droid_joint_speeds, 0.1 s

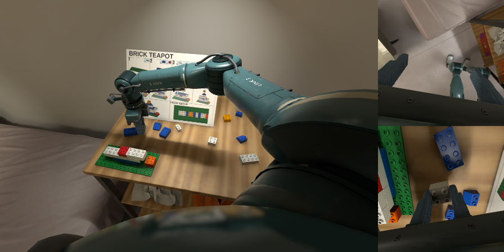R joints 80 28 -96 66 -94 77 -14, 566 -186 61, 0 0 -100, 80 -60 -1, 31. L joints 119 64 -107 96 103 -98 31, 452 362 297, 0 0 -100, 0 -100 0, 110. Torso joints 397. Base. Head -39 46. Camera 91 -51 545, 54 -44 -72, -63 -78 0

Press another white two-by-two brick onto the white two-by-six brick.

[0.22, -0.42, -0.08, -0.10, 0.16, 0.11, 0.64, 1.00, 0.01, 0.00, 0.00, 0.00, 0.01, -0.01, 0.00, 0.00, -0.005, 0.000, 0.000, 0.00, 0.00, 0.00]
